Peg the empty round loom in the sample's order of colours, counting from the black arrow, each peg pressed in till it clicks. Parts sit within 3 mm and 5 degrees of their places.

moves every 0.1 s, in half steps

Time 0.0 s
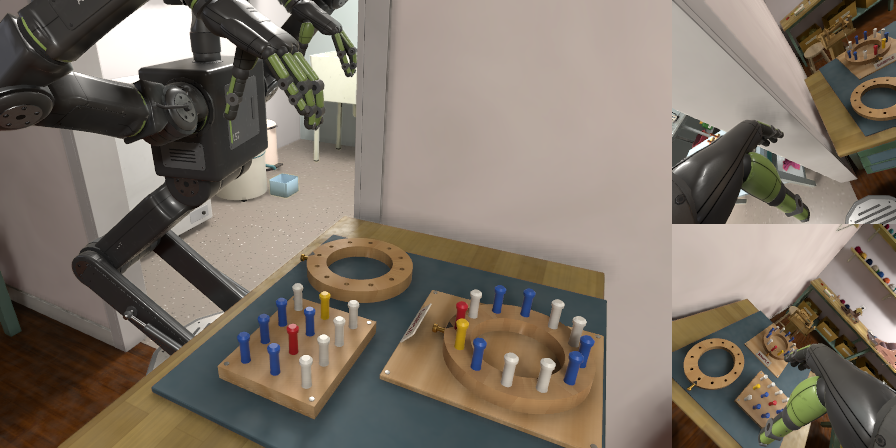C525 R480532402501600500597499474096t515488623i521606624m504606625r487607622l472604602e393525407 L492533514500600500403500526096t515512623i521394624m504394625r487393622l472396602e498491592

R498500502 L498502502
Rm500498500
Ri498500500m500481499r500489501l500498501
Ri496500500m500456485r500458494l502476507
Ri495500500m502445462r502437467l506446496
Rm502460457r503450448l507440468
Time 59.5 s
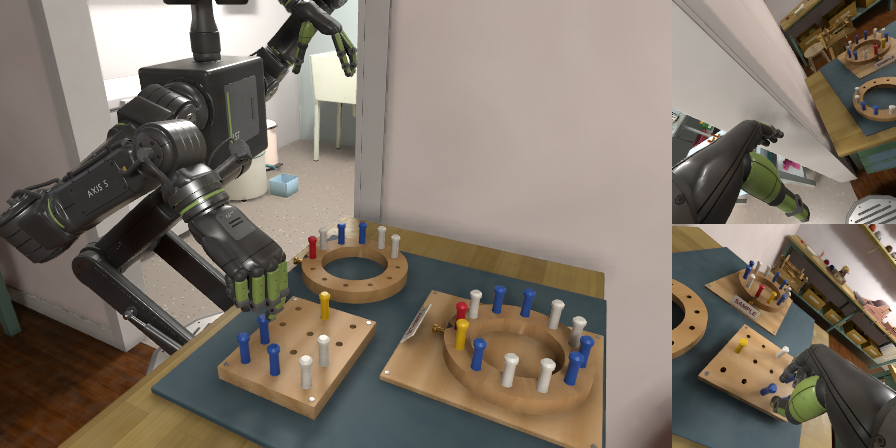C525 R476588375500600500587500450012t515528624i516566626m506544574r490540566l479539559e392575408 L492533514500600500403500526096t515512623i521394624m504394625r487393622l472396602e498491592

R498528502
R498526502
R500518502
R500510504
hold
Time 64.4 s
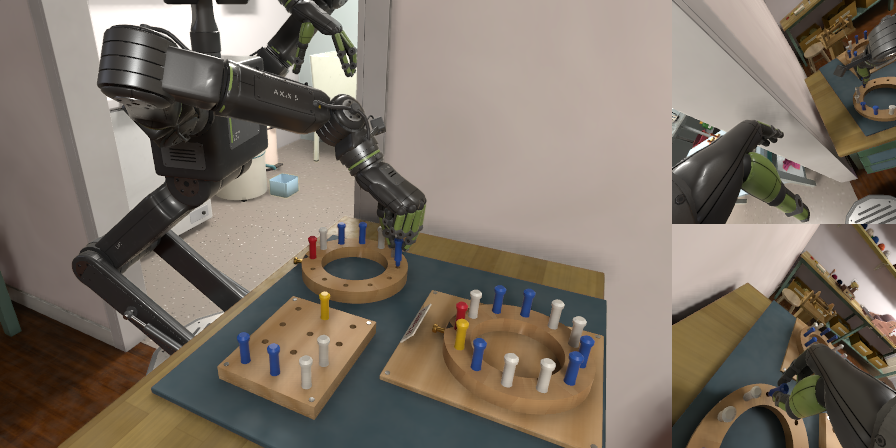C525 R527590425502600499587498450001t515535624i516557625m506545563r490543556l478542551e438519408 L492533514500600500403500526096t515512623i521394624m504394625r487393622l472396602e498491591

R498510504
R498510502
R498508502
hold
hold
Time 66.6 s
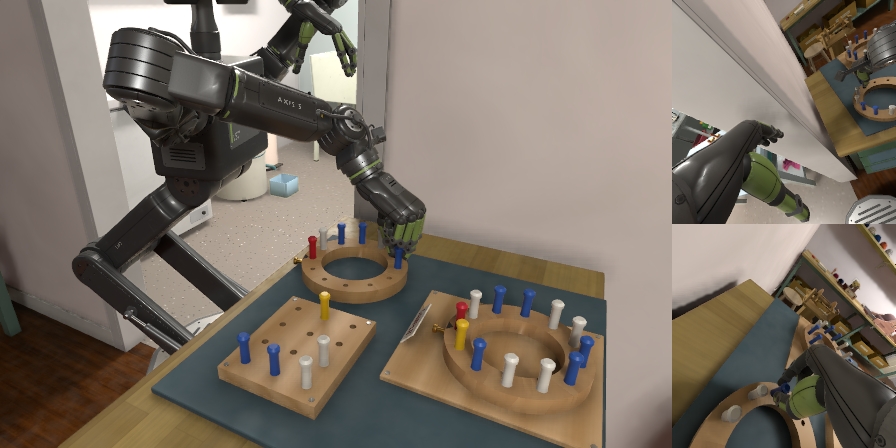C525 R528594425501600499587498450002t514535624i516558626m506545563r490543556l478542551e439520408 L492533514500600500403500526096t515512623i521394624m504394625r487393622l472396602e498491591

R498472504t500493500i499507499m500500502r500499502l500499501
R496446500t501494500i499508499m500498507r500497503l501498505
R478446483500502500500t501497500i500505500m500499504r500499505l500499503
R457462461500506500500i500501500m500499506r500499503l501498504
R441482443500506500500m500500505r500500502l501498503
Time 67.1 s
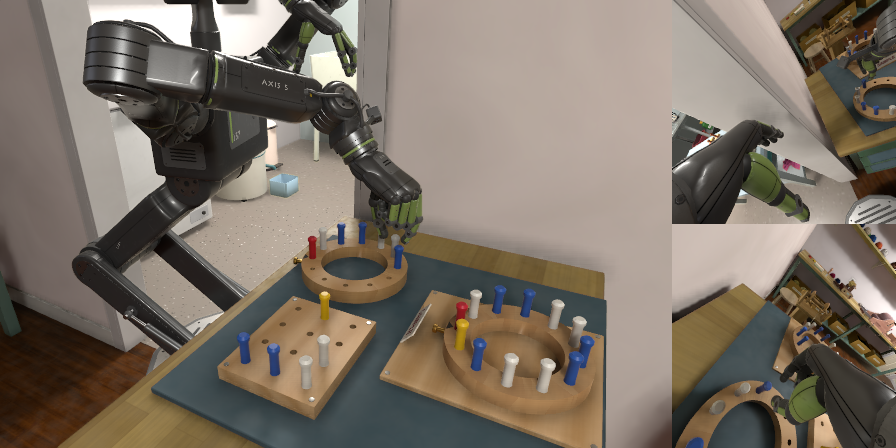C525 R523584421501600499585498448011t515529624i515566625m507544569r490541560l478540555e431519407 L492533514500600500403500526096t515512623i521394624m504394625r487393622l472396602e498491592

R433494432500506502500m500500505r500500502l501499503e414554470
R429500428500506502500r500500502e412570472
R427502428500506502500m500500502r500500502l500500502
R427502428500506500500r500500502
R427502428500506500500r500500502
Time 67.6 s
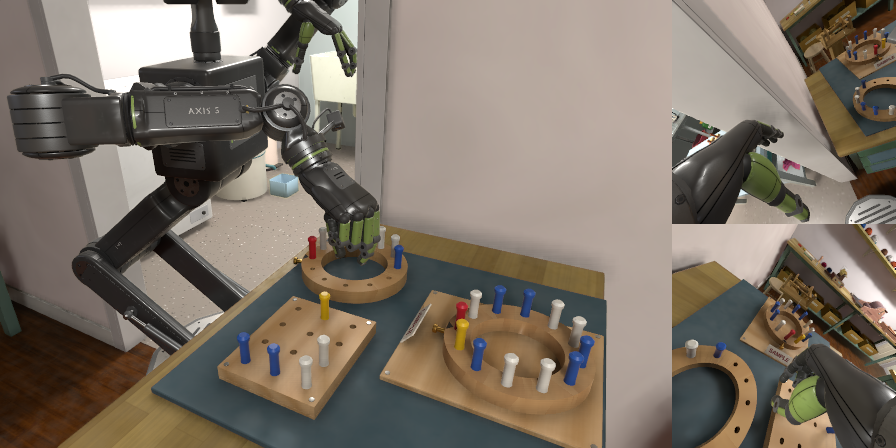C525 R505583401501600499582499443011t515529624i515565625m507544574r490541564l478539559e408538401 L492533514500600500403500526096t515512623i521394624m504394625r487393622l472396602e498491592

R427502430500504502500r500500502
R429502428500504502500
R429502428500506502500
R427500428498506502500
R427504426498506502500
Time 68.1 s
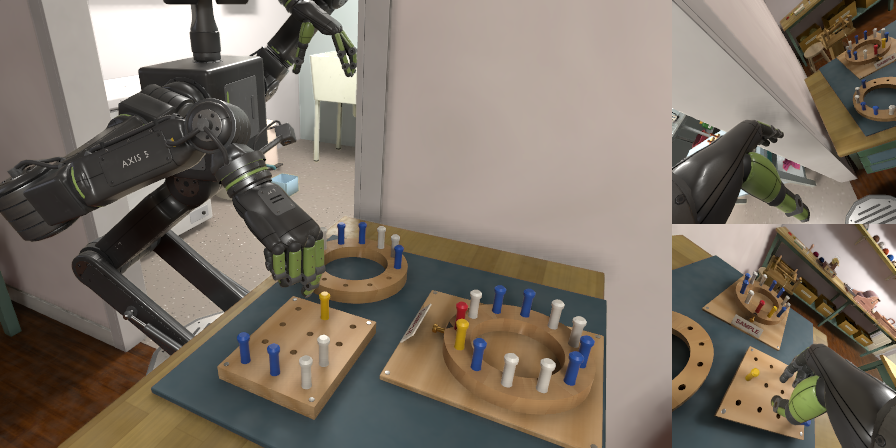C525 R486584381501600500580499440011t515529624i515565625m507544574r490541565l478538559e396566404 L492533514500600500403500526096t515512623i521394624m504394625r487393622l472396602e498491592

R429508428500506502500e478548519
R440512441500508502500
R457514457
R477512479498504500500
R491506495
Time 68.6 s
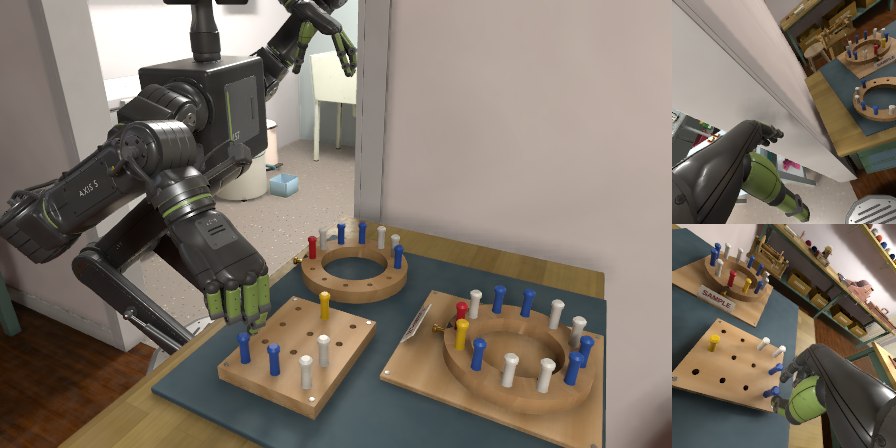C525 R472587367500600501577500436011t515529624i515565625m507544574r490541565l478538559e392575407 L492533514500600500403500526096t515512623i521394624m504394625r487393622l472396602e498491592

hold
R500500502
hold
hold
R500514500
R500528500
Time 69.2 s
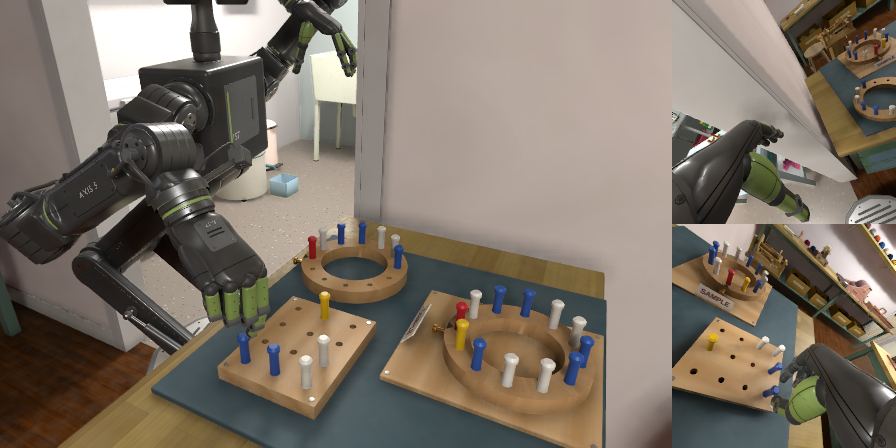C525 R472588367500600500576500436011t515529624i515565625m507544574r490541565l478538559e392576408 L492533514500600500403500526096t515512623i521394624m504394625r487393622l472396602e498491592

R500532502
R500526502
R498514502
R498506502
hold
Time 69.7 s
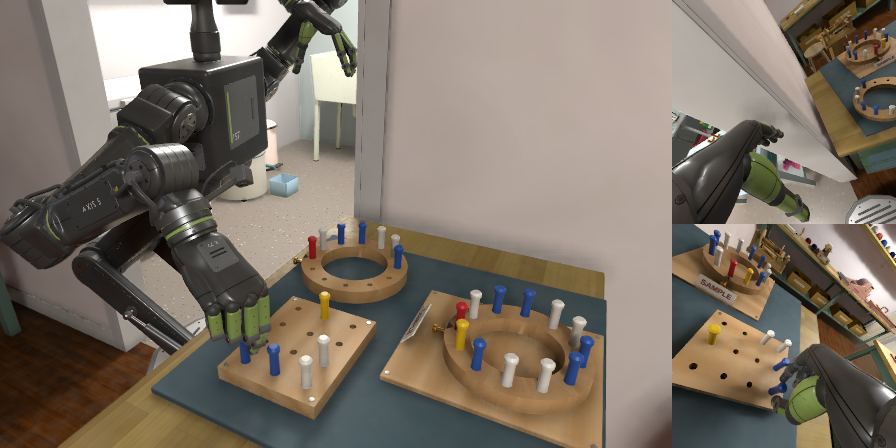C525 R472593367500600500576500435011t515529624i515565625m507544574r490541565l478538559e391579409 L492533514500600500403500526096t515512623i521394624m504394625r487393622l472396602e498491592

hold
R498502502t500504500i500497500
R498504502
Ri500496500
Rt500503500i500496500
Rt500503500
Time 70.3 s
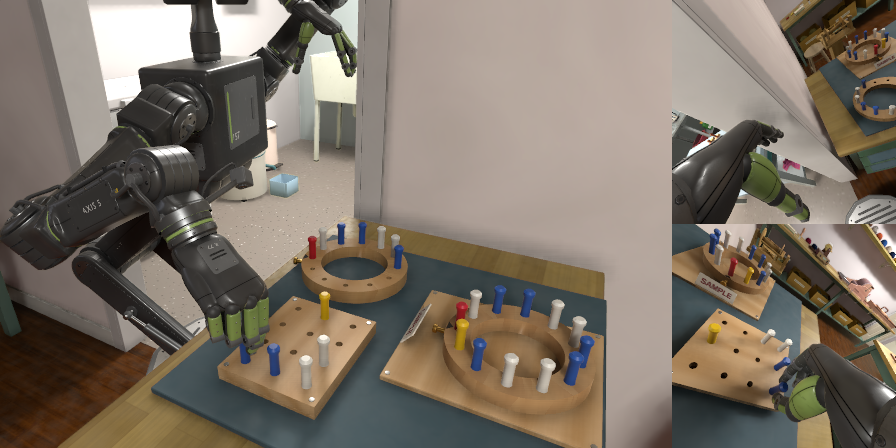C525 R472594367500600500576500435005t515533624i515561625m507544574r490541565l478538559e391579409 L492533514500600500403500526096t515512623i521394624m504394625r487393622l472396602e498491592

Ri500496500
R500498502t500503500i501496500
R500496502t500499500i500499500
R500486502t501504499i501496499m500500499r500500499l500501499
R500470504t501508497i501493497m500500497r500500497l501501497
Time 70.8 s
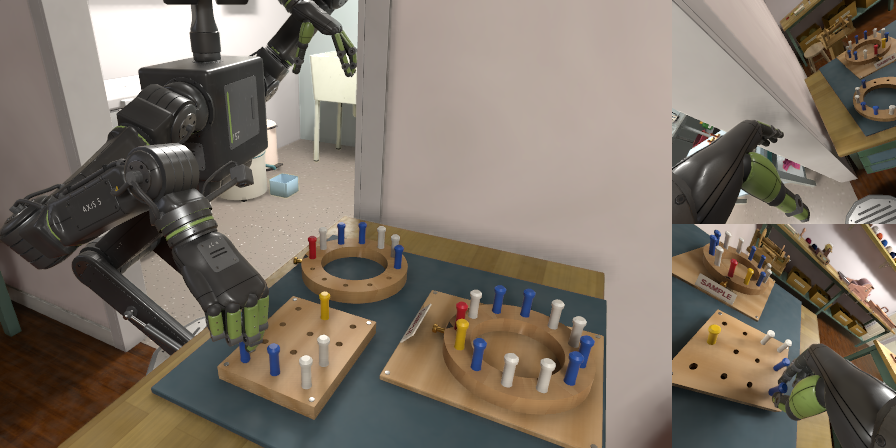C525 R472593367500600500576500436002t515534624i516559626m507544574r490541565l478539559e391578409 L492533514500600500403500526096t515512623i521394624m504394625r487393622l472396602e498491592

R505448507500498500500
R512432517t501508498i501493498m500500497r500500497l501501497
R532436534500496500500m500500497r500500497
R553454554498494500500m500500497l500500498
R569476568498492498500t500507498i501492497m500500497r500500497l500500498
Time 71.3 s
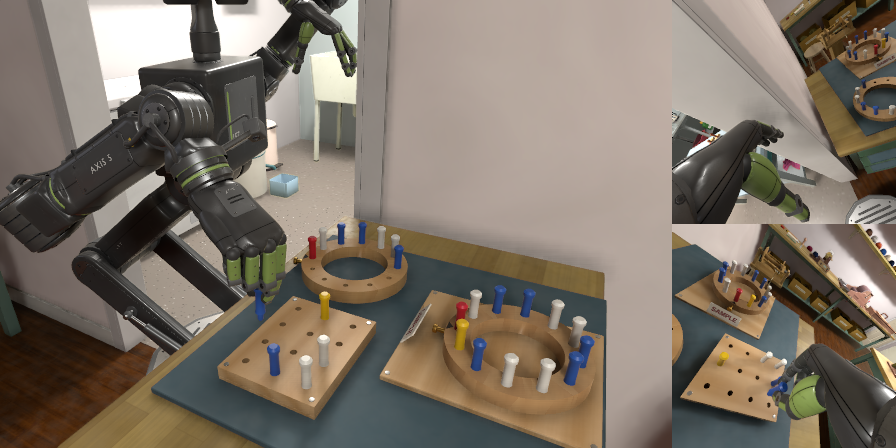C525 R479578373500600499578500438000t515536624i516558625m507544569r490541561l479540555e395567404 L492533514500600500403500526096t515512623i521394624m504394625r487393622l472396602e498491592

R578492577500494498500
R580498579500494498500m500500497r500501497l500501498
R578498579500494498500
R578500579500494498500t501507498i501493498m500500497l500501498e546392494
R580500579500494498500m500500497r499501499
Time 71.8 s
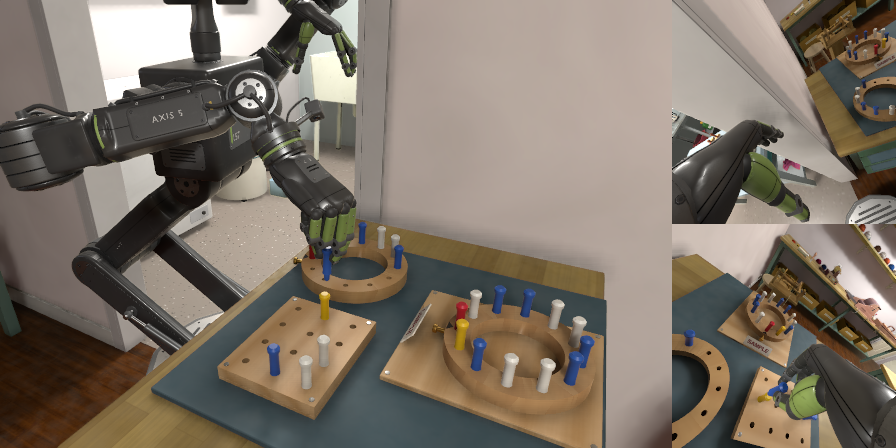C525 R498577392500600499582499442000t515536624i516558625m507544566r490542557l478541552e404542401 L492533514500600500403500526096t515512623i521394624m504394625r487393622l472396602e498491592

R582502581500492498500
R580502579500492496500
R571514572500492496500
R560528561500494498500
R541550541500494498500
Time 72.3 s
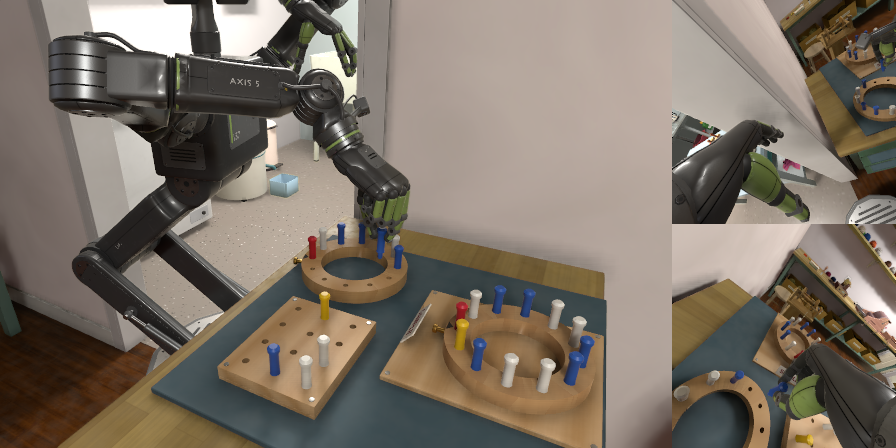C525 R520580413501600498586498448000t515536624i516558625m507544563r490542557l478541551e425521405 L492533514500600500403500526096t515512623i521394624m504394625r487393622l472396602e498491592

R523562523e534512500
R507548509
R500522504
hold
hold
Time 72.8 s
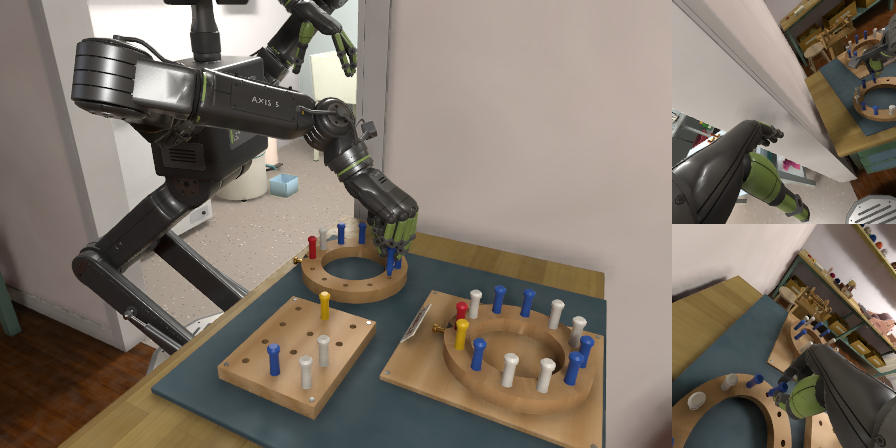C525 R523590416502600498586498450000t515536624i516558625m507544563r490542557l478541551e430523405 L492533514500600500403500526096t515512623i521394624m504394625r487393622l472396602e498491591

Rt502507498m500501499r500501499
hold
hold
R498502502502500498500
R498506502502500496500
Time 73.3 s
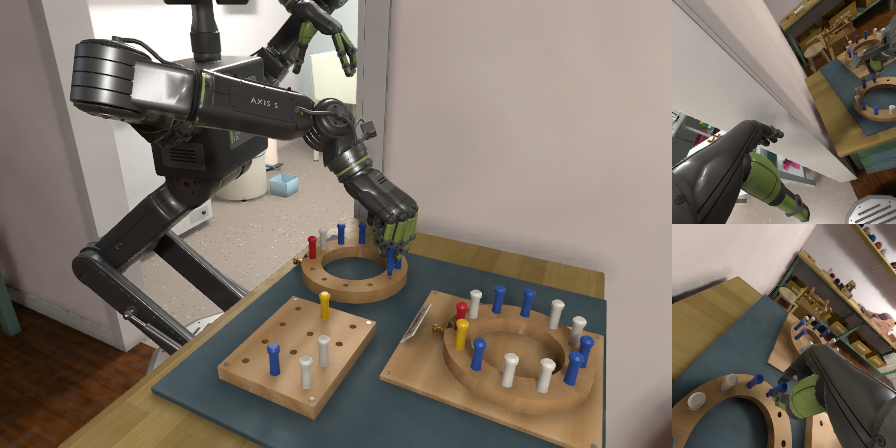C525 R523590416503600499586497450001t515536624i516558625m507545562r490543556l478541551e429523405 L492533514500600500403500526096t515512623i521394624m504394625r487393622l472396602e498491592

R496508502
R498510502
R498510502
R498508502
hold
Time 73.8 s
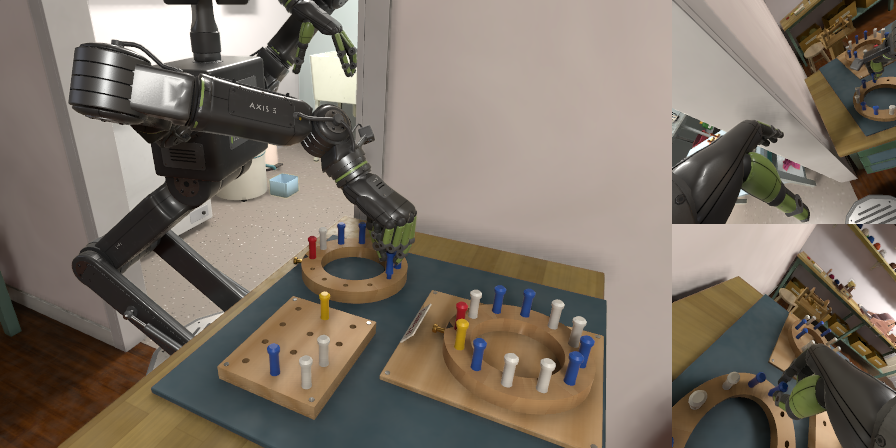C525 R523592416504600499586496450001t515536624i516558625m507545562r490543556l478541551e429524404 L492533514500600500403500526096t515512623i521394624m504394625r487393622l472396602e498491592

hold
R496516500t502510497i502490497m500500501
R494528499t503517494i503483493r500500501l500500501
R490536499t503522491i504478490
R490538501
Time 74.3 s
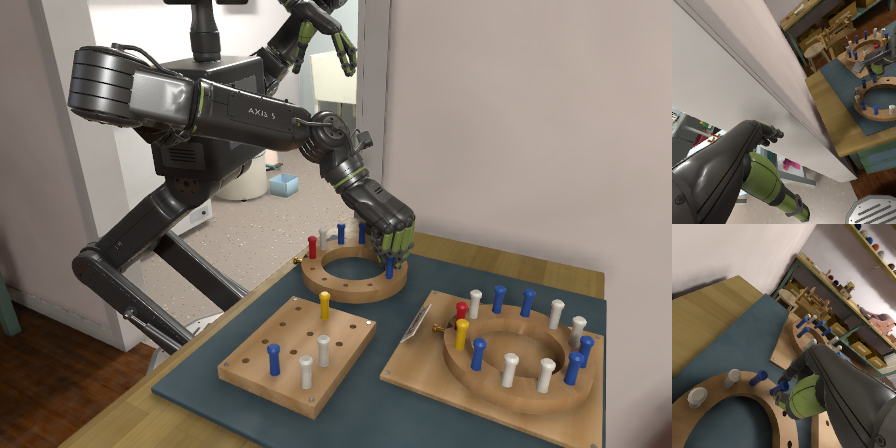C525 R522594416505600499586495450000t515537623i516558625m507545563r490543557l478541552e429525404 L492533514500600500403500526096t515512623i521394624m504394625r487393622l472396602e498491591

R490536501t502521492r500500499l500500499
R492532499
R496516500
R498506502
R498504502
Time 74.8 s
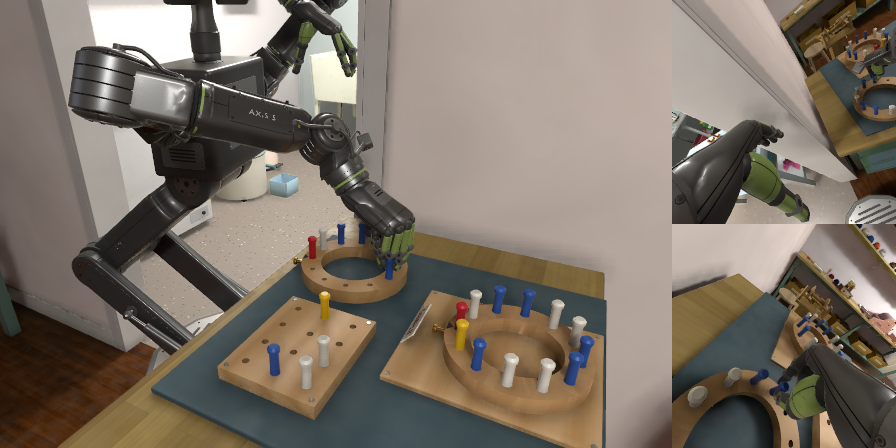C525 R522595416504600499586496450000t515537623i516558625m507545563r490543556l478541551e429525404 L492533514500600500403500526096t515512623i521394624m504394625r487393622l472396602e498491591

R498506502
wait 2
R498504504t502511496i502489496
R498502504t500501500i500499500
R498500504t500498500i500502500
R498494504t500496500i499504500
R498472504t500496500i499504500
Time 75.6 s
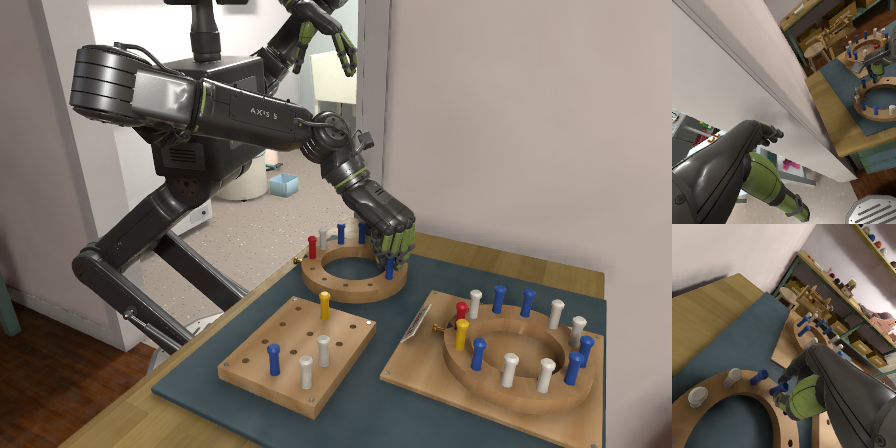C525 R522594416504600499586496450002t514535624i516560625m507545563r490543556l478541551e430525404 L492533514500600500403500526096t515512623i521394624m504394625r487393622l472396602e498491592

R498448498i500503500
R485446478t500497500i500501500m500500502r500499501l500499501
R472462451i500501500m500501503r500498503
R461482428502500502500t500497500m500498505r500498506l501499505
R456494419t501498501i499501500m499499503l501499504
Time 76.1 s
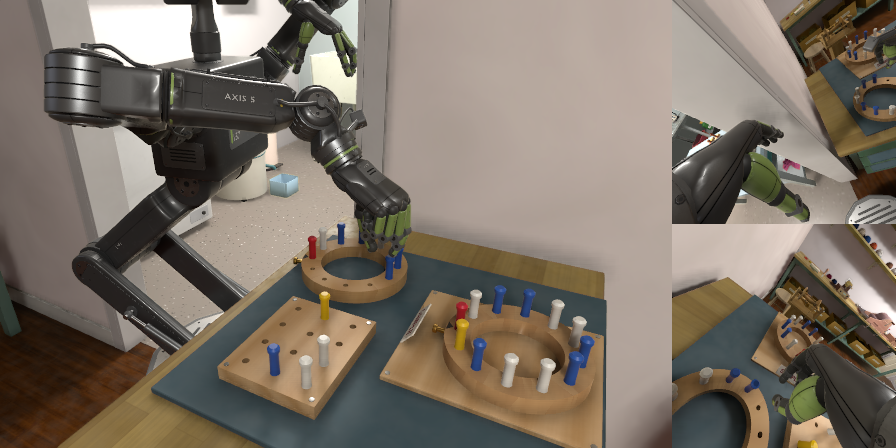C525 R519584409504600499586496450009t514530624i516564625m507545565r490541558l478540552e420526403 L492533514500600500403500526096t515512623i521394624m504394625r487393622l472396602e498491592

R455500415500500502500i499501500m499499506l501499506e446554486
R453502413m499500505r500500502e452556490
R453502413500500504500m500500505r500500502l501500503e457552493
R453502413r500500502e467546496
R453504413m500500502r500500502l500500501
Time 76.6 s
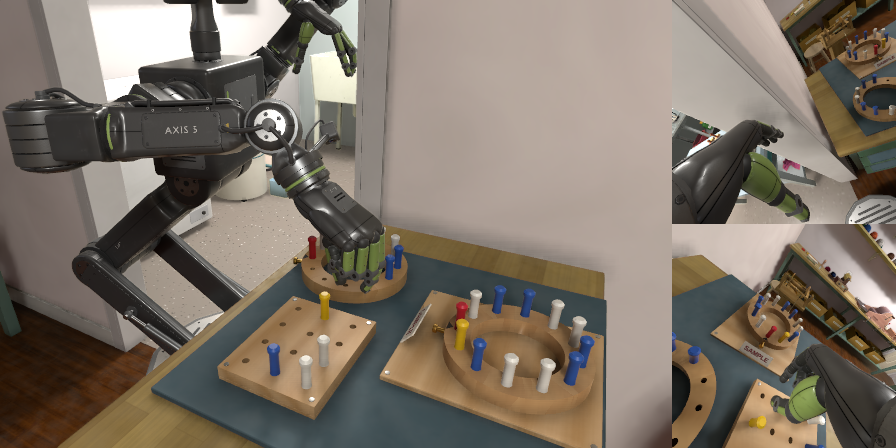C525 R506583382502600501586499450011t515529625i515565625m506543573r490540564l479539559e407540400 L492533514500600500403500526096t515512623i521394624m504394625r487393622l472396602e498490592

R456508417498500502500r500500502
R464514432
R472516449498500502500
R485512474
R495506493
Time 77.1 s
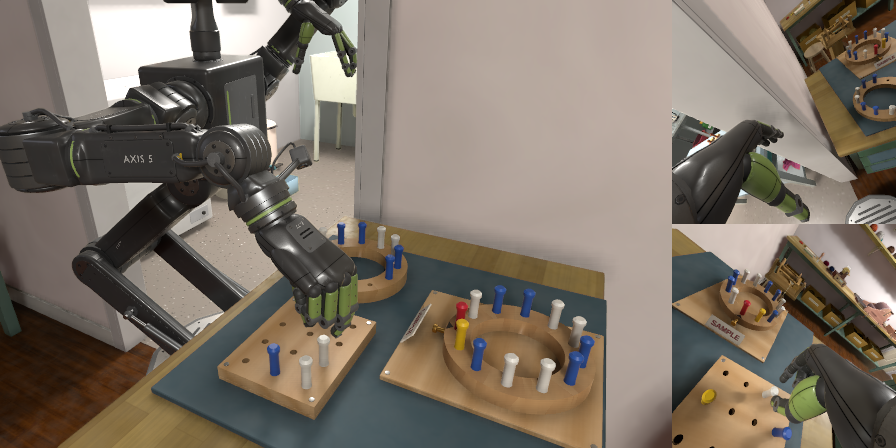C525 R497587366500600500586500450011t515529625i515565625m506543574r490540566l478539559e404546400 L492533514500600500403500526096t515512623i521394624m504394625r487393622l472396602e498490592

hold
R498500502
R498500502
hold
R500502502
R500514504
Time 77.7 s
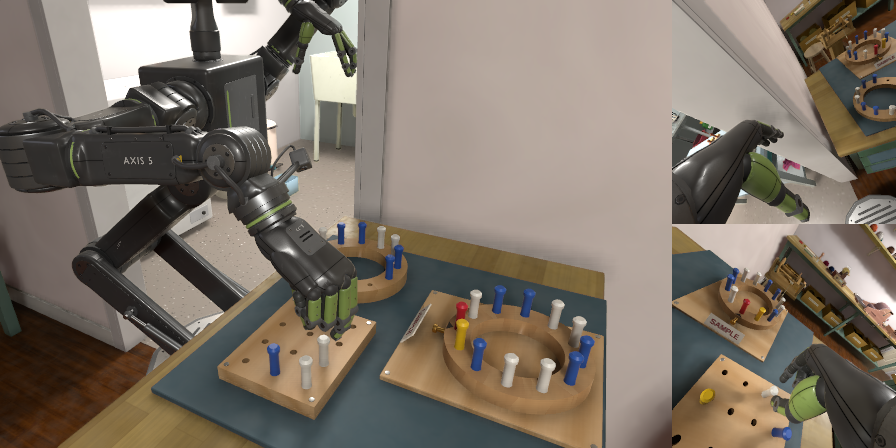C525 R497587365500600500586500450011t515529625i515565625m506543574r490540566l478539559e404546400 L492533514500600500403500526096t515512623i521394624m504394625r487393622l472396602e498490592

R498526504
R498530502
R498526502
R498516502
hold
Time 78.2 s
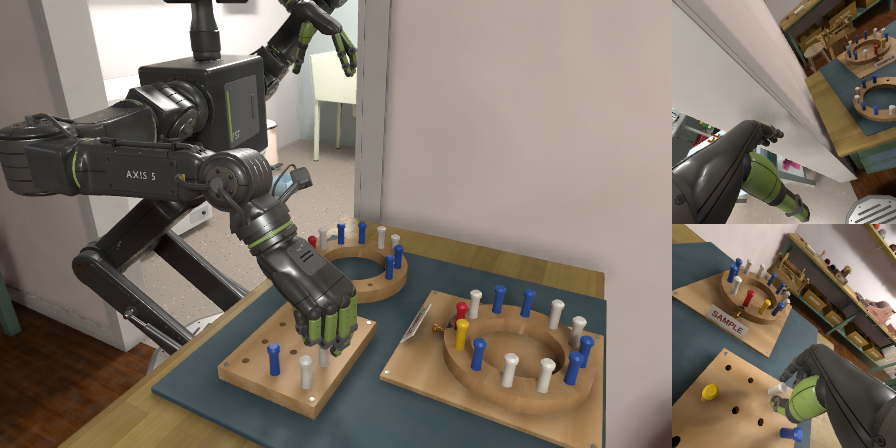C525 R497594365500600500586500450011t515529625i515565625m506543574r490540566l478539559e403547400 L492533514500600500403500526096t515512623i521394624m504394625r487393622l472396602e498490592

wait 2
R498502504t500506500i500495500
hold
R500502504t500506500i501495500
Rt500505500i501495500
Rt500505500i501495500
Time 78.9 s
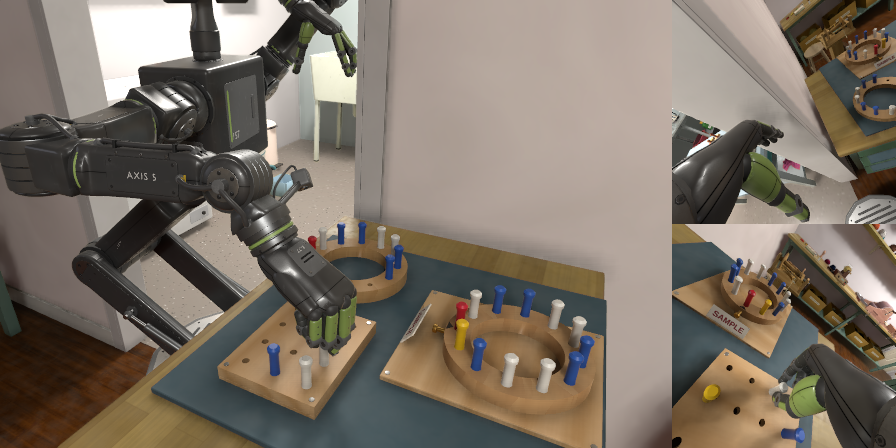C525 R497594366500600500586500450002t515535625i516560626m506543574r490540566l478539559e403547400 L492533514500600500403500526096t515512623i521394624m504394625r487393622l472396602e498490592

Rt500502499i500498499
Rt501506497i501494497m500500498r500500499l501500499
R498498502t501509497i501492497m500500497r500500497l501500497
R498486502m500500497
R498468502m500500497r500500497l501500497
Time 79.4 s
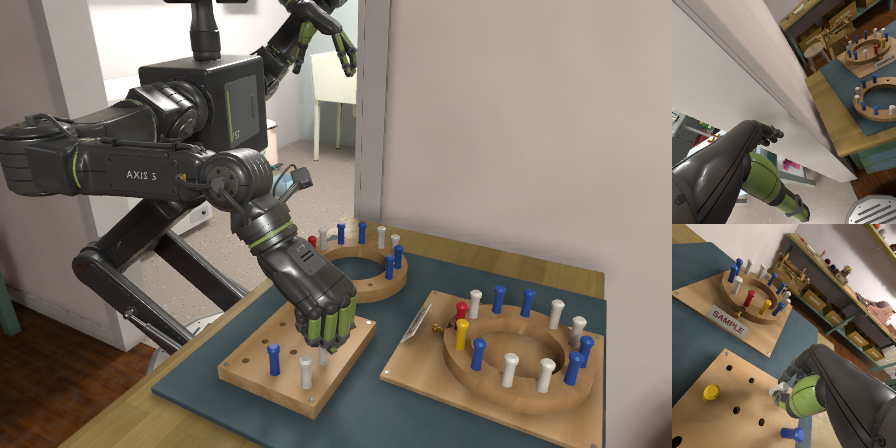C525 R497593366500600500586500450000t515536624i516559625m506544572r490540563l479539557e403547400 L492533514500600500403500526096t515512623i521394624m504394625r487393622l472396602e498490592

R501446510m500500497r500500497l501500498
R507432521m500500497l500500498
R518436546m500500497r500500497l500500498
R524452568
R530474579500500498500m500500497r500501497l500501498
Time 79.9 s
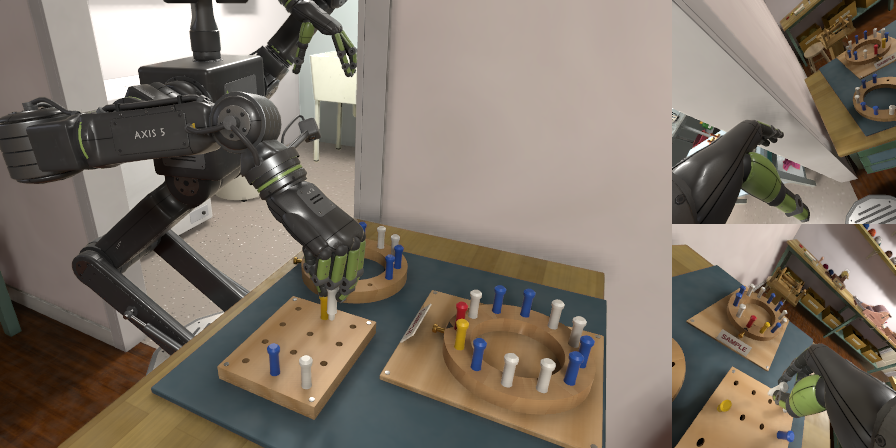C525 R501578375500600500586500450000t515537624i516559625m506544568r490540559l479539554e405542400 L492533514500600500403500526096t515512623i521394624m504394625r487393622l472396602e498490592

R530492579500500498500
R527500577m500500497l500501498
R527502577500500498500m500500497r500501499
R530500579
R530502579498500498500
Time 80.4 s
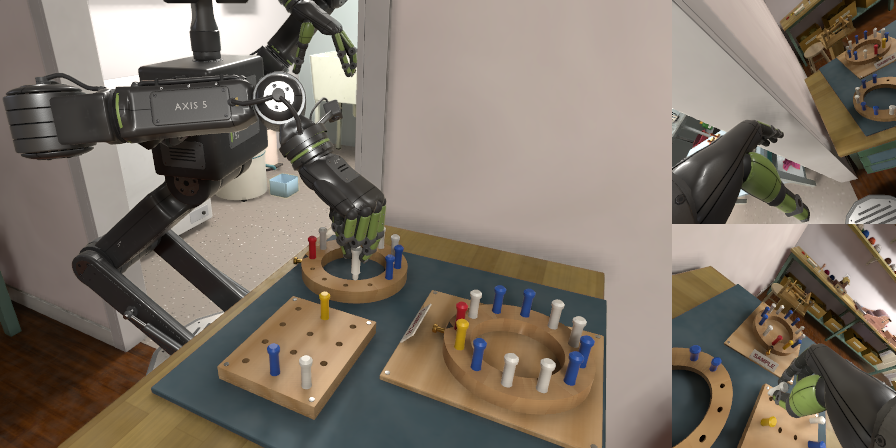C525 R509577395502600499586498450000t515537624i516559625m506544563r490542557l478541551e410534401 L492533514500600500403500526096t515512623i521394624m504394625r487393622l472396602e498490592

R527514577m500501499r499501499l500501499
R527528571e537476506
R518548552
R510562531
R502546514500500498500
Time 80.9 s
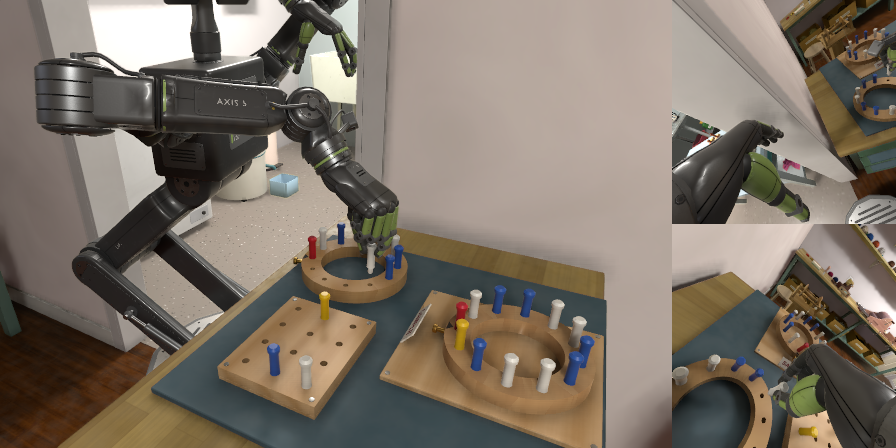C525 R515587411502600498586498450000t515537624i516559625m506545562r490542556l478542551e419528402 L492533514500600500403500526096t515512623i521394624m504394625r487393622l472396602e498491592

R498522504
R498506502
hold
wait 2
R498502502
R498504502
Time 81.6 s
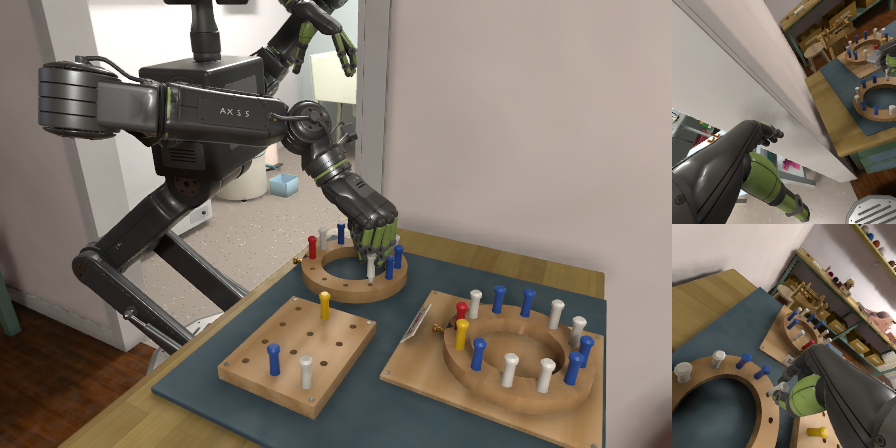C525 R515590411502600498586497450000t515537624i516559625m506545562r490542556l478542551e419529402 L492533514500600500403500526096t515512623i521394624m504394625r487393622l472396602e498491592

R498508502
R498510502
R498510502
R498508502
hold
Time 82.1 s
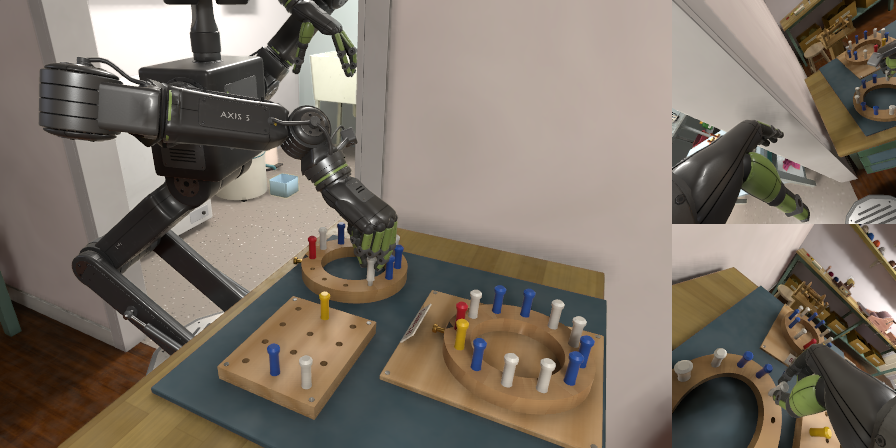C525 R515592411503600498586497450000t515537624i516559625m506545562r490542556l478542551e420529402 L492533514500600500403500526096t515512623i521394624m504394625r487393622l472396602e498491592

hold
hold
R496516500t502513495i502486495m500500501l500500501
R492528501t503521491i504479491r500500501
R490536499t503521491i504477490r500501500
R490538499
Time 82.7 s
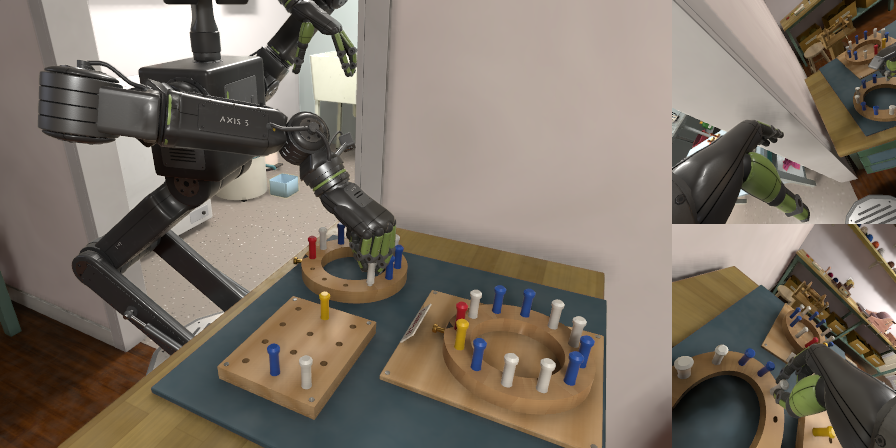C525 R514594411504600498586496450000t515539623i521558625m506545563r490543557l478542551e419530402 L492533514500600500403500526096t515512623i521394624m504394625r487393622l472396602e498491591

R490534499t503520492
R490530501t504519492l501500499
R496514500
R498504502
R498504502
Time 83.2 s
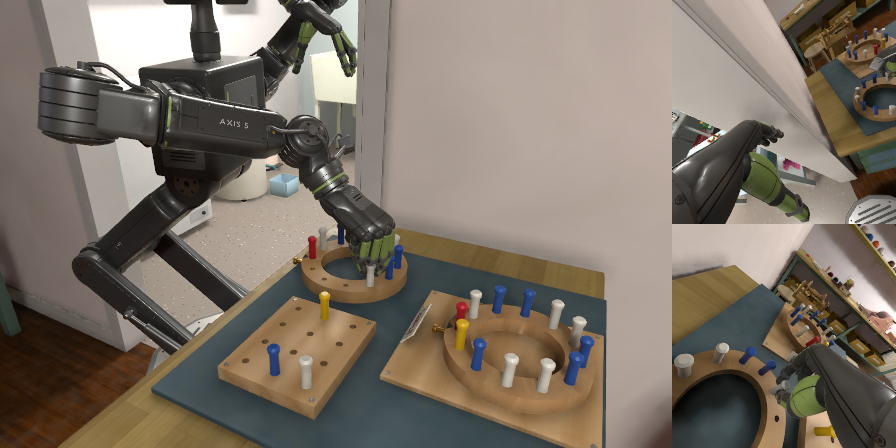C525 R514595411503600498586496450000t513539623i520558625m506545563r490543556l478542551e419530402 L492533514500600500403500526096t515512623i521394624m504394625r487393622l472396602e498491591

hold
hold
R498504504t502511497i499488496
R500500504t500499500i500499500
R500500504t500498500i500502500
R498494504t501496500i501504500
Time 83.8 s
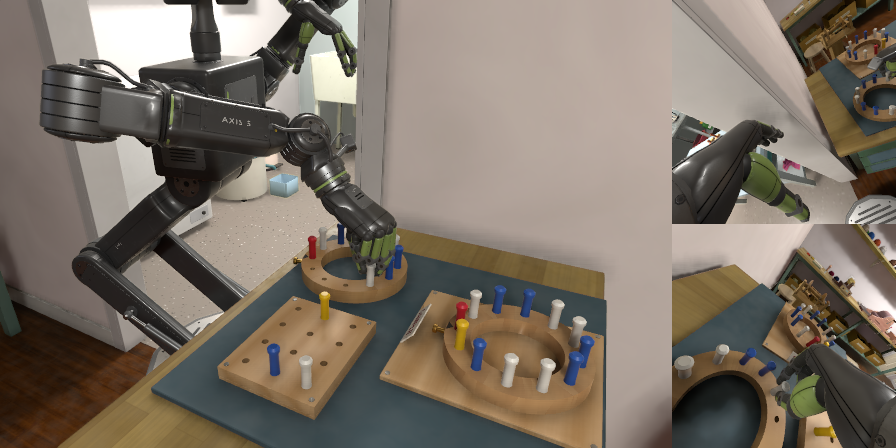C525 R514594411503600498586497450001t512537624i519559626m506545563r490543556l478542551e420530402 L492533514500600500403500526096t515512623i521394624m504394625r487393622l472396602e498491591

R498470502t502493500i500506500m500499503r500499502l500499501
R498446498t503493501i498506500m500499506r500500504l500498505
R489446475500506500500i497503500m500500506r500499504l500499504
R476462449502512500500i497500500m500500506r500499503l500499503
R465482426502516502500i498499500m500499505r500497504l501499504
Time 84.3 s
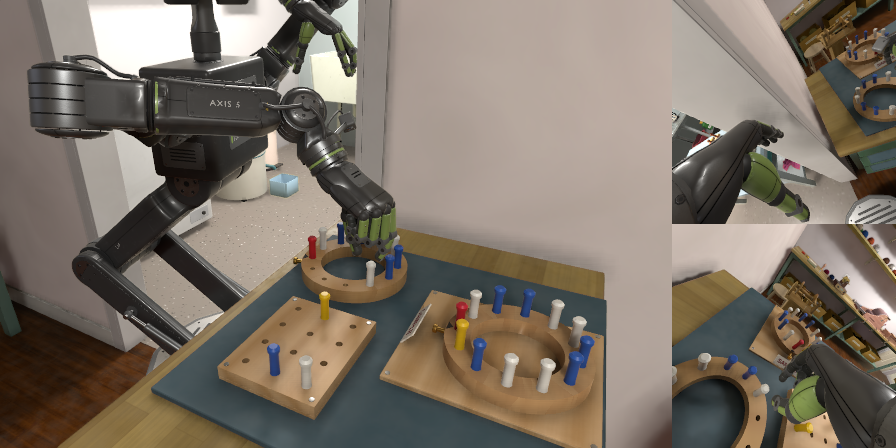C525 R512584406503600499584497446011t515529624i516566626m506544570r490542561l478540555e415530402 L492533514500600500403500526096t515512623i521394624m504394625r487393622l472396602e498491592

R461496410500516502500t500499500r500498505l501499504
R460502404500516502500i499500500m500500502r500499503l501500504
R458502404500516502500r500500502l500500502
R458500406500514502500
R458502406500514500500r500500501
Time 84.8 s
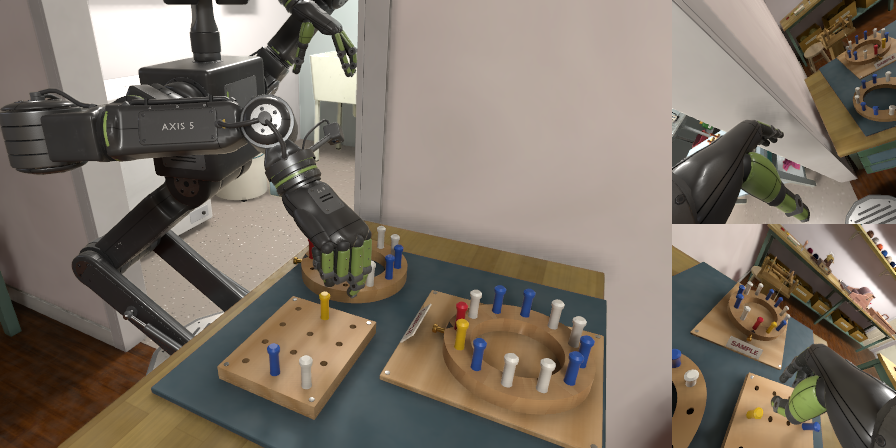C525 R502583380501600500575499434011t515528624i515565626m507543574r490540565l478539560e406540400 L492533514500600500403500526096t515512623i521394624m504394625r487393622l472396602e498491592

R458504404498516500500
R458508406498516502500
R467514425500516502500
R475518447500514502500
R486514471498510500500
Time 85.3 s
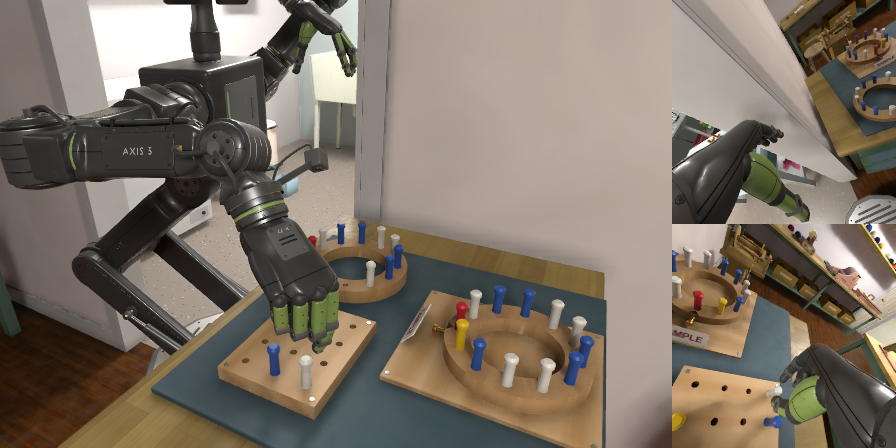C525 R493586359500600501566500425011t515528624i515565626m507544574r490540566l478539560e404544400 L492533514500600500403500526096t515512623i521394624m504394625r487393622l472396602e498491592

R495506491498504500500
R500502502
R500500504
hold
hold
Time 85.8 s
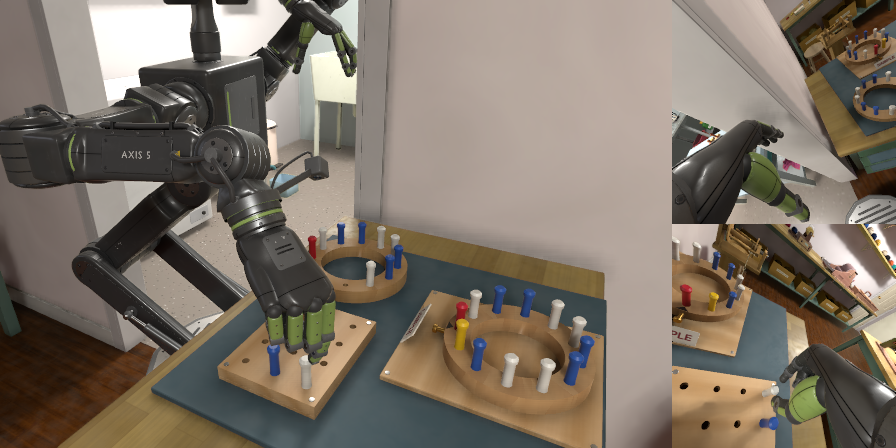C525 R492587356500600500564500423011t515528624i515565626m507544574r490540566l478539560e404544400 L492533514500600500403500526096t515512623i521394624m504394625r487393622l472396602e498491592

R500514502
R500526502
R500530502
R500526504
R498516504
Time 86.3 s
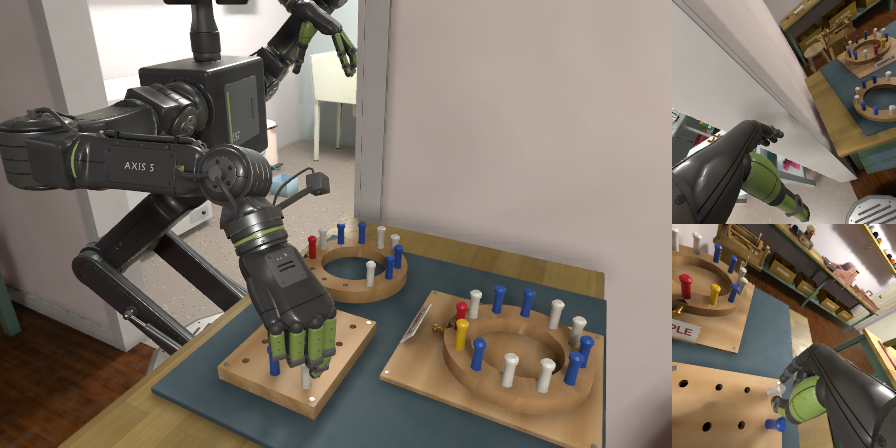C525 R492593356500600500564500423011t515528624i515565626m507544574r490540566l478539560e404545400 L492533514500600500403500526096t515512623i521394624m504394625r487393622l472396602e498491592

R498504502
hold
hold
R498502502t500505500i500494500
R498504502
Ri501494500
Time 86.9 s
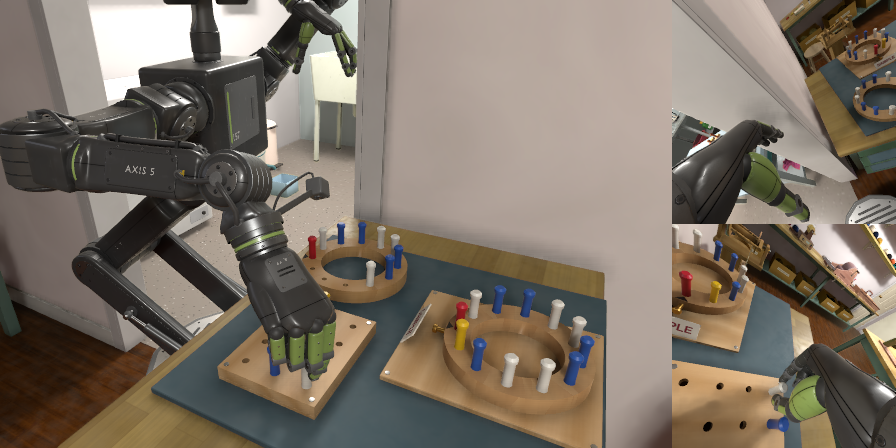C525 R492594356500600500564500423007t515531624i515563626m507544574r490540566l478539560e404545400 L492533514500600500403500526096t515512623i521394624m504394625r487393622l472396602e498491592

Rt500504500i501494500
R500500502t500504500i501494500
Rt500502500i500499499
Rt501504499i501494498l501500499
R498496502t501508497i501490496m500500497r500500497l501500497
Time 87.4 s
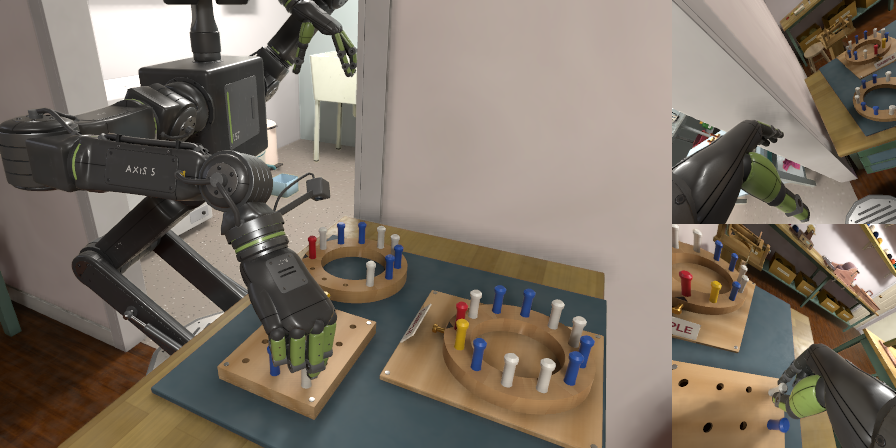C525 R493594356500600500564500423002t515534625i516558626m507544574r490540566l478539560e404545400 L492533514500600500403500526096t515512623i521394624m504394625r487393622l472396602e498491592

R498484502t501508497
R498470504t501509497i502490497m500500497r500500497l501500497
R501448510500496500500m500500497r500500497l501501497
R505432522500492500500m500500497e500496500
R510434549500490498500m500500497r500500497l500500498
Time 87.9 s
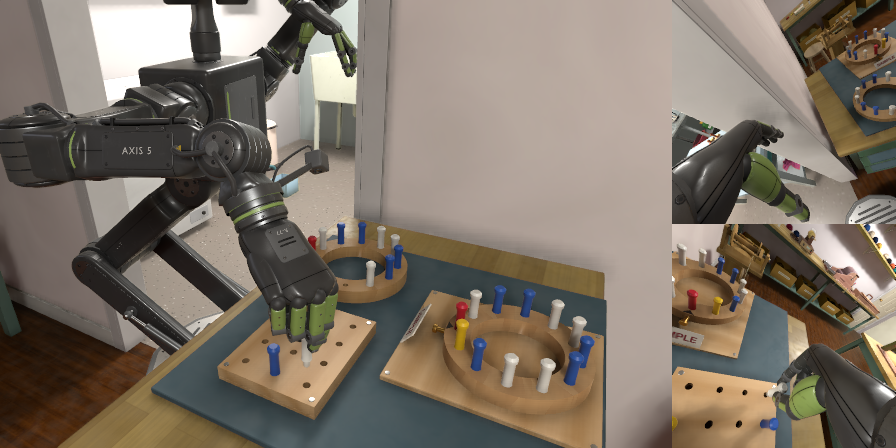C525 R493583358500600500566500425001t515535624i517557626m507544569r490540561l479540555e404544400 L492533514500600500403500526096t515512623i521394624m504394625r487393622l472396602e498491592

R515454575500486500500m500500497r500501497l500500498
R521472592498484498500
R522490600498484498500m500500497r500501498l500501498
R522500600500486500500
R522502600500486500500
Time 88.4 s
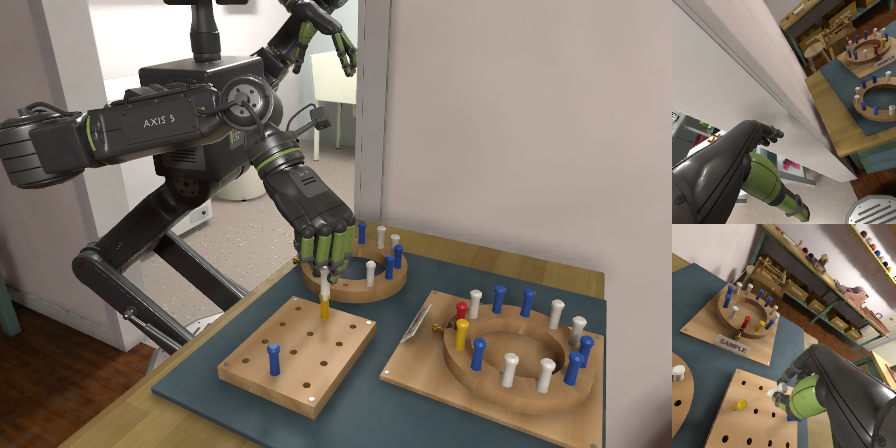C525 R498577382501600499576498435001t515535624i517557626m507544565r490541558l479540552e404544400 L492533514500600500403500526096t515512623i521394624m504394625r487393622l472396602e498491592

R522500602500484500500m500501498r500501499l500501499
R522502600500484498500
R521514592500484498500
R518530582500484498500r499501499
R511550557500488500500
